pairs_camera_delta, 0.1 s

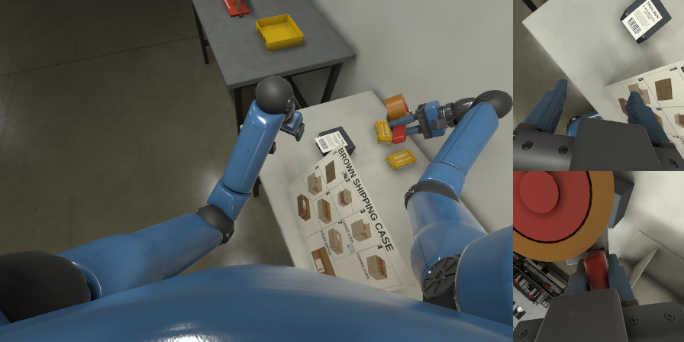R 452 -138 766, -62 11 77, 48 84 26, 26. L 84 -120 687, 21 13 97, 87 43 -25, 80. Base. Head 0 61. Camera 1654, 0 -48 -88

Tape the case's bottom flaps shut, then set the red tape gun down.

R: position x=-40 y=-29 z=+1 rotation rx=-7.4 ry=-9.0 rz=+7.6 grip=-26 | L: position x=-1 y=+0 z=+0 rotation rx=-0.1 ry=+0.1 rz=+0.0 | base forward=+0 left=+0 turn_left=+0.0 | head pan=+0.1 tilt=+0.0
